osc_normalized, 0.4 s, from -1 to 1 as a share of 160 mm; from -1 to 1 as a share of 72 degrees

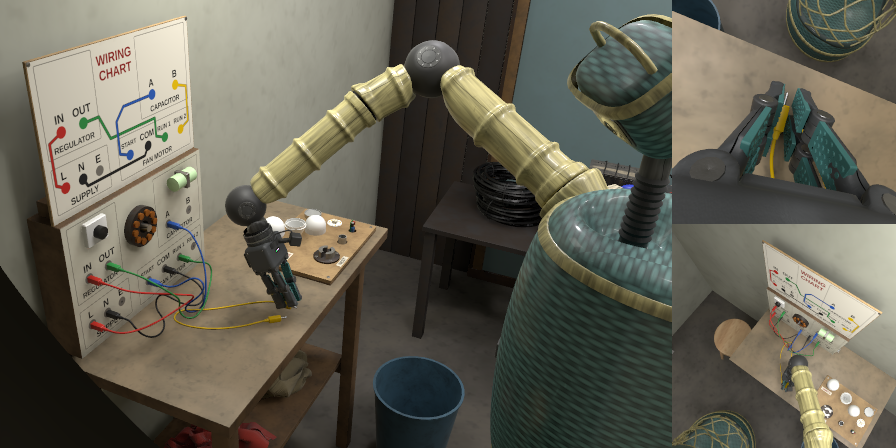R 698 -87 46, -41 -9 -91, -20 98 0, 12. Camera 15 937 907, 43 -77 -48, -86 -51 5

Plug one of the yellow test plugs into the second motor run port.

[-0.169, -0.030, -0.095, 0.001, 0.005, -0.282, 0.80]
